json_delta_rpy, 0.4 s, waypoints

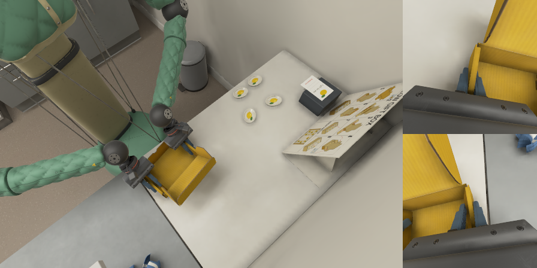R 621 -163 56, 67 -3 -75, -8 -100 -3, 18. L 639 43 27, 61 -4 -79, -7 -100 -1, 9. Base. Camera 961 -180 967, -32 30 -90, 81 58 -10

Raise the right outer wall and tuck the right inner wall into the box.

{"right": {"position": {"x": -1.0, "y": -5.3, "z": -41.8}, "rotation": {"roll": -1.8, "pitch": 1.8, "yaw": -0.5}, "grip": 0.09}, "left": {"position": {"x": -1.6, "y": -2.7, "z": -2.6}, "rotation": {"roll": -0.4, "pitch": -2.2, "yaw": -0.8}, "grip": 0.07}}
